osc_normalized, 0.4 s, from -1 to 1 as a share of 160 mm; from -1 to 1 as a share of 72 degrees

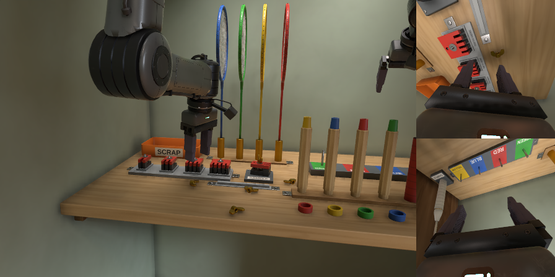R 460 -256 268, 57 -8 -82, 16 99 2, 94. L 372 263 84, 12 8 -99, -88 46 -7, 53. Base. Camera -450 80 318, 96 18 -22, 19 -98 1

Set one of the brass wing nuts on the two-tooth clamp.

[0.000, 0.000, 0.000, 0.000, 0.000, 0.000, -1.00, -0.115, -0.032, 0.002, -0.060, 0.053, 0.236, -0.13, 0.000, 0.000, 0.000]
